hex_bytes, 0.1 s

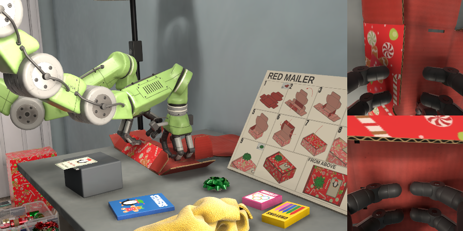R -10 410 1417, -5 99 15, -49 -16 86, 9, tips 18 -11 127, 18 13 130, -18 13 130, -18 -10 128. L -112 364 1479, 21 97 11, 85 -24 47, 38, tips 19 28 130, 18 -27 131, -18 -25 132, -18 28 131. Base. Camera 1169, -1 19 98, 100 5 0

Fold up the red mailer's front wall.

800800800800800800E8D8008008008008008008008008008008008007FA7687D58777F77F5B118008008008007F07FF8007E9801800800800800800800
